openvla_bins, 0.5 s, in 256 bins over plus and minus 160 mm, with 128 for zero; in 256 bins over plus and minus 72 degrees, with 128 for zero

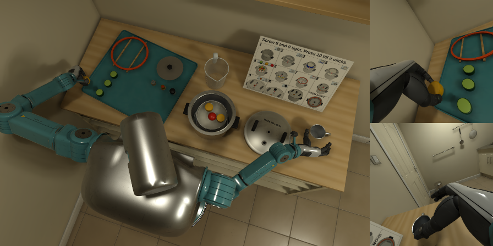R 588 68 1249, 57 -55 62, 79 57 -22, 92, tips 15 -7 124, 21 101 125, 4 100 125. L -509 -224 1439, 18 26 95, 29 91 -30, 22, tips 15 -20 124, 15 -70 125, 7 -45 62. Base. Camera 1395, -5 -30 -95

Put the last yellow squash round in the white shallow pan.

128 128 128 128 128 128 247 128 128 128 128 128 128 128 128 128 174 140 106 129 136 154 20 128 128 128 128 128 128 128 128 128 128 128 128
